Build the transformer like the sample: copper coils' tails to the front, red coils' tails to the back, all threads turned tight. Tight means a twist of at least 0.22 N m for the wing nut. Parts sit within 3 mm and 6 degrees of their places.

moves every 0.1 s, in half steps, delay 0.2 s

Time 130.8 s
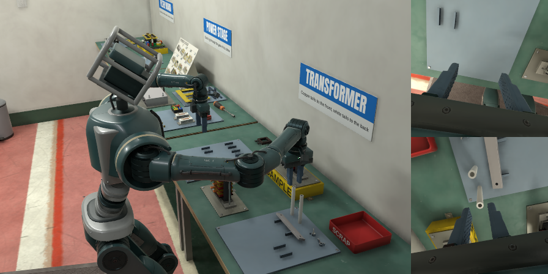C525 R574707582499600501406500465028e528658523 L489698687500600499535500406067e421649717

R500534500
R500532500499502498500
R500526500
R499514498500500500500
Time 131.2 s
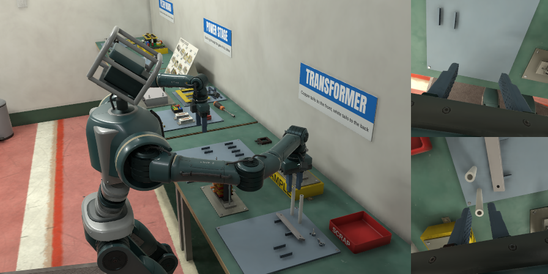C525 R574715582499600501406500465028e528661523 L489698687500600499535500406067e421649717

R500504500
hold
R500500500500500500472
hold
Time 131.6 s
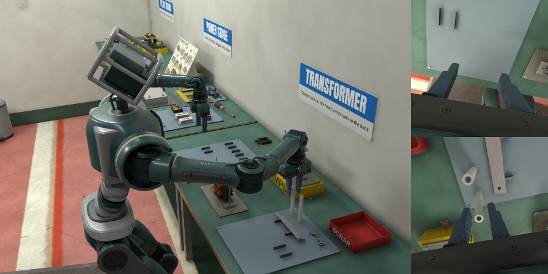C525 R574718582500600501406500466028e528663522 L489698687500600499535500406067e421649717

hold
hold
hold
hold
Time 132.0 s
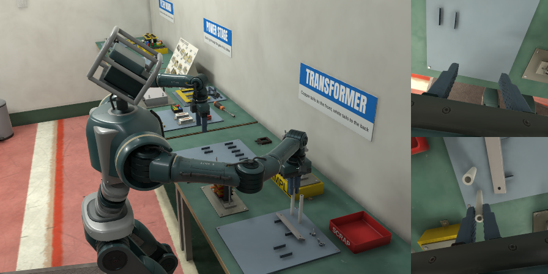C525 R574718582500600501406500466012e528663522 L489698687500600499535500406067e421649717

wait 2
R500480500
R501460502
R499442503
R491434505
R465438522
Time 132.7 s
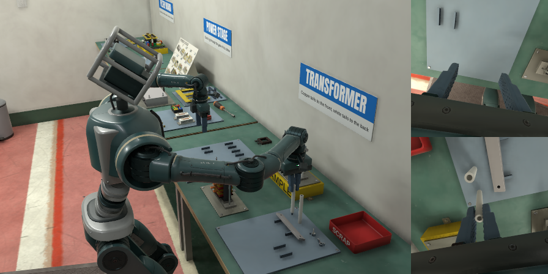C525 R574713582500600501406500466012e528661522 L489698687500600499535500406067e421649717

R440448540
R427458549
R424464552
R422468553
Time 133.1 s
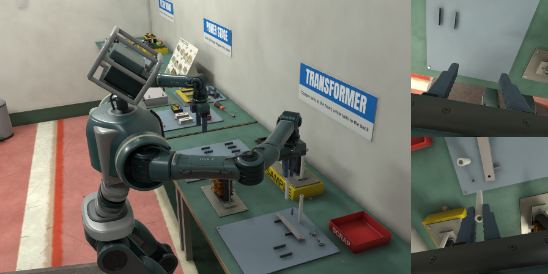C525 R566700587500600501406500466012e528655523 L489698687500600499535500406067e421649717

R422466553
R422464553
R422464553e499472537
R422466553e495454538
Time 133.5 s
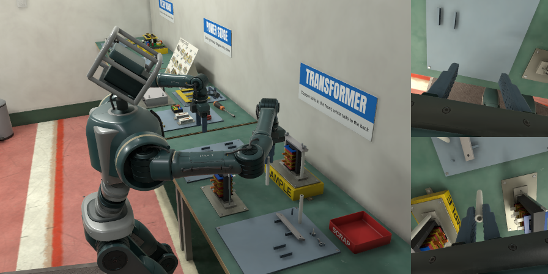C525 R549692599500600500406500466012e529652528 L489698687500600499535500406067e421649717

R423468550e493458539
R422466553e492470546
R424464552e489472551
R424464552e483456551
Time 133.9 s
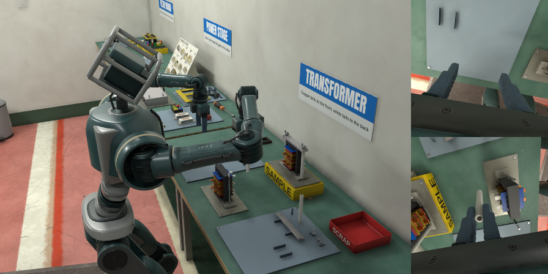C525 R532684611500600500406500465012e528644537 L489698687500600499535500406067e421648717

R424466552e479454551
R425472550e477468553
R433482544e480482548
R454500532
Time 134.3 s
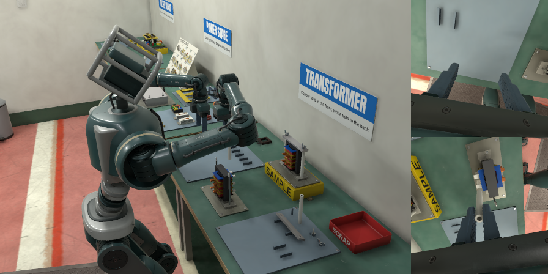C525 R515676623500600500406500465012e524635549 L489698687500600499535500406067e421648717

R477516517
R491514505
R498504501
hold
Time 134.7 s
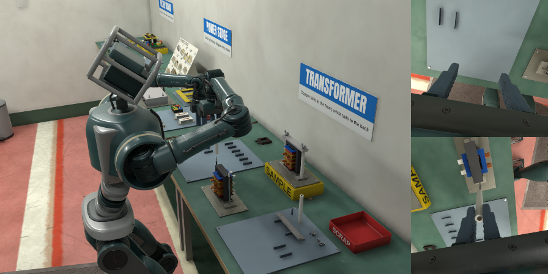C525 R504676630500600500406500465012e521634558 L489698687500600499535500406067e421648717

hold
R500508500
R500516500
R500520500
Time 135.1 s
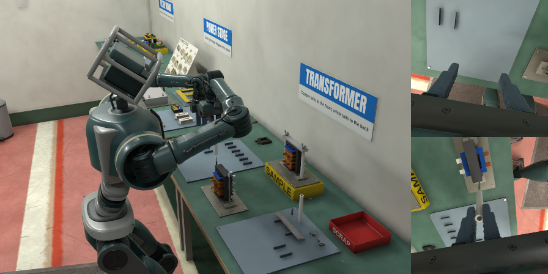C525 R504676630499600500406500465012e521634558 L489698687500600499535500406067e421648717

R500520500
R500526500
R500538500
R502552499
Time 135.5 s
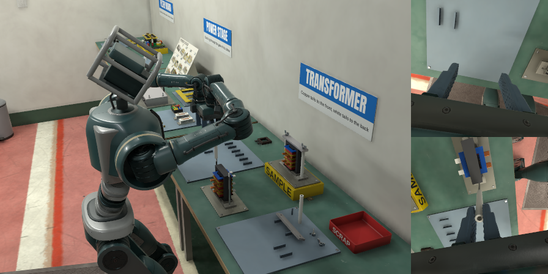C525 R504681630499600500406500465012e522636558 L489698687500600499535500406067e421648717

R502564499
R500568500
R500570500
R500570500
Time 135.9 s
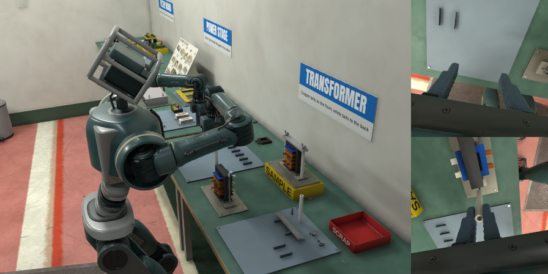C525 R504693630499600500406499465012e523641558 L489698687500600499535500406067e421648717

R500568500
R500560500
R500550500
R498536501
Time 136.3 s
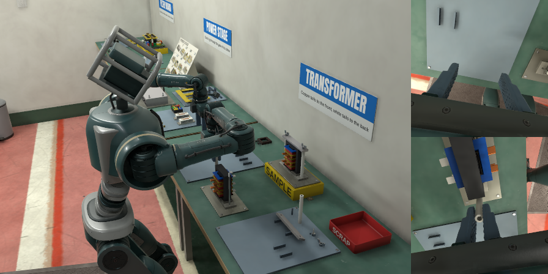C525 R504709631499600500406499465012e524649558 L489698687500600499535500406067e421648717

R500522500500500500510
hold
R500502500
hold
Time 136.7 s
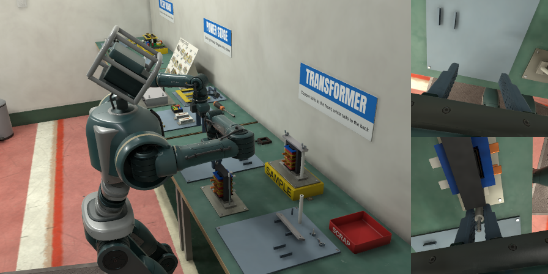C525 R504716631499600500406499465019e525654558 L489698687500600499535500406067e421648717

hold
hold
hold
hold
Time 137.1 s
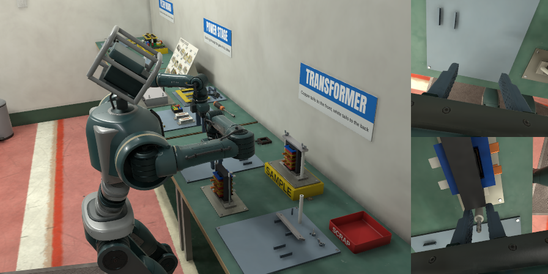C525 R504716631499600500406499465022e525654558 L489698687500600499535500406067e421648717

hold
R500480500
R502456499
R505432496
